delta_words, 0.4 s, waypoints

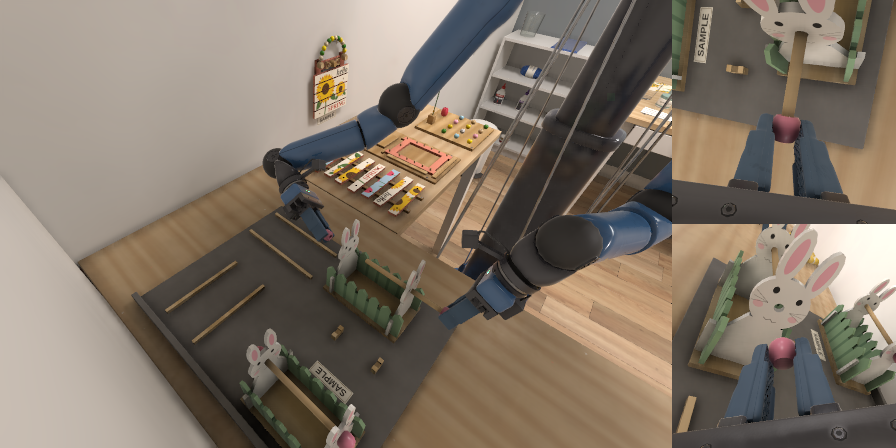R 0 517 486, 54 26 -80, -46 -70 -54, 21. L 235 511 291, -46 89 -2, 62 34 71, 21. Base. Camera 1438, 4 70 71, 100 -5 0

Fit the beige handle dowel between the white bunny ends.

R near 1 tipaway 0 close 21 L left 26 away 23 tipleft 1 close 20 B500500500
